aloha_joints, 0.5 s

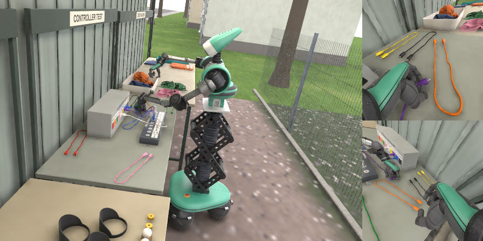R joints 64 79 -59 82 116 -67 -29, 488 -413 1035, -15 25 -96, 87 49 -1, 16, tips 17 25 107, 17 68 108, 6 44 75, -10 41 66, -21 39 60. L joints 50 2 -55 51 73 -50 -10, 522 -126 825, -33 -36 -87, -74 67 0, 0, tips 17 -35 105, 19 -58 106, 6 -43 67, -10 -40 60, -21 -40 55. Torso joints 315. Base. Camera 235 2073 1646, -1 -93 -36, -99 -4 13
[0.872, 0.042, -0.952, 0.897, 1.275, -0.864, -0.170, 0.00, 0.017, -0.035, 0.105, 0.019, -0.058, 0.106, 0.006, -0.043, 0.067, -0.010, -0.040, 0.060, -0.021, -0.040, 0.055, 1.124, 1.377, -1.031, 1.424, 2.033, -1.169, -0.507, 0.17, 0.017, 0.025, 0.107, 0.017, 0.068, 0.108, 0.006, 0.044, 0.075, -0.010, 0.041, 0.066, -0.021, 0.039, 0.060, 0.315, 0.000, 0.000, 0.000]

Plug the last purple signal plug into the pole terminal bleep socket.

[0.921, 0.208, -1.004, 1.337, 1.058, -0.963, 0.105, 0.00, 0.021, -0.058, 0.090, 0.023, -0.036, 0.092, 0.007, -0.044, 0.063, -0.010, -0.042, 0.056, -0.021, -0.041, 0.051, 1.124, 1.378, -1.031, 1.424, 2.034, -1.169, -0.507, 0.17, 0.016, 0.025, 0.106, 0.017, 0.068, 0.108, 0.006, 0.044, 0.075, -0.010, 0.041, 0.066, -0.021, 0.040, 0.059, 0.315, 0.000, 0.000, 0.000]
